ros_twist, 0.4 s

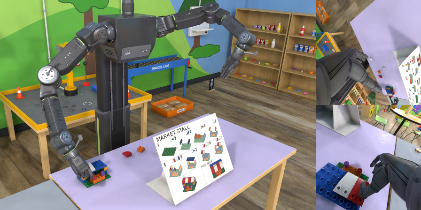R 325 -441 60, -15 37 -92, 99 1 -16, 35, tips 14 7 93, 12 71 93, 6 37 62, -8 33 55, -18 32 50. L 497 309 442, 2 -80 -60, 53 -50 69, 81, tips 13 10 103, 18 -89 104, 3 -90 105, -11 -90 102, -24 -88 86. Base. Camera 1355 -1003 865, -67 64 -37, 68 73 3

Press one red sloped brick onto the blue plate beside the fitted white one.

right_twist: {linear: {x: 0.001, y: 0.002, z: -0.032}, angular: {x: 0.00, y: 0.00, z: 0.00}}
right_gripper: {position: 0.035}
right_thumb: {thumb_x: 0.000, thumb_y: 0.000, thumb_z: 0.000}
right_index: {index_x: 0.000, index_y: 0.000, index_z: 0.000}
right_middle: {middle_x: 0.000, middle_y: 0.000, middle_z: 0.000}
right_ring: {ring_x: 0.000, ring_y: 0.000, ring_z: 0.000}
right_little: {little_x: 0.000, little_y: 0.000, little_z: 0.000}
left_twist: {linear: {x: -0.002, y: 0.004, z: 0.000}, angular: {x: 0.00, y: 0.00, z: 0.00}}
left_gripper: {position: 0.081}
left_thumb: {thumb_x: 0.000, thumb_y: 0.000, thumb_z: 0.000}
left_index: {index_x: 0.000, index_y: 0.000, index_z: 0.000}
left_middle: {middle_x: 0.000, middle_y: 0.000, middle_z: 0.000}
left_ring: {ring_x: 0.000, ring_y: 0.000, ring_z: 0.000}
left_little: {little_x: 0.000, little_y: 0.000, little_z: 0.000}
cmd_vel: {linear: {x: 0.000, y: 0.000}, angular: {z: 0.000}}
